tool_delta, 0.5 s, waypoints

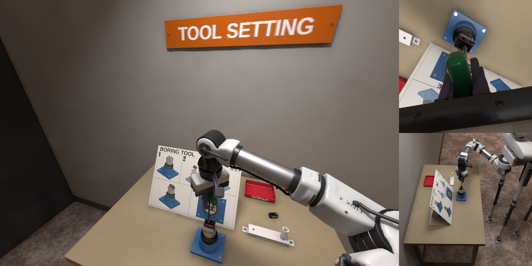R 32 418 362, 0 100 1, -91 0 -40, 17. Base. Camera 640, 0 41 91, 100 0 0

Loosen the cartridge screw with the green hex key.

R500500491500500519483 B500500500
